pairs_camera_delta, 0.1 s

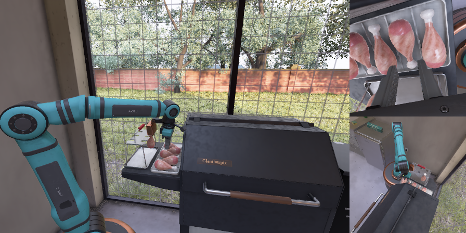R -40 164 900, -6 90 42, -19 41 -89, 30. Base. Camera 1380, 1 -96 -26

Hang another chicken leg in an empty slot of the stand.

position x=+32 y=+49 z=-35 rotation rx=+1.7 ry=+2.6 rz=-5.7 | base forward=+0 left=+0 turn_left=+0.0
